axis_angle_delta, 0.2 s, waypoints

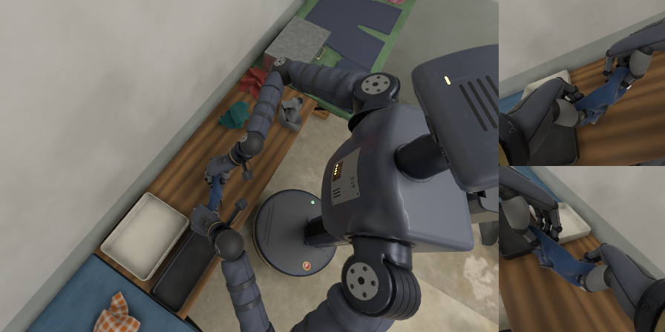R 462 6 94, -2 29 -96, 97 24 5, 1, tips 14 42 123, 24 59 125, 6 56 124, -10 43 56, -22 42 51. L 460 110 109, -2 -30 -95, -97 24 -5, 6, tips 16 -39 123, 21 -60 124, 4 -62 125, -12 -58 121, -28 -60 109. Base. Camera 351 233 876, 2 -38 -92, -98 -20 7

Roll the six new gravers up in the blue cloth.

right position: -0.1 0.0 0.0; rotation: -0.01 -0.23 0.97 0.6; gripper: 0.1; thumb: 0.2 1.0 -0.3; index: -0.1 -0.7 -0.3; middle: 0.0 -0.3 -0.1; ring: 0.0 -0.1 0.1; little: 0.0 -0.1 0.0
left position: 0.0 0.0 0.0; rotation: 0.32 -0.36 -0.88 0.7; gripper: 0.5; thumb: 0.0 -0.1 -0.1; index: 0.0 0.1 0.0; middle: 0.0 0.0 0.0; ring: 0.0 -0.1 0.0; little: 0.0 -0.1 0.0
base: -0.8 0.0 -2.5
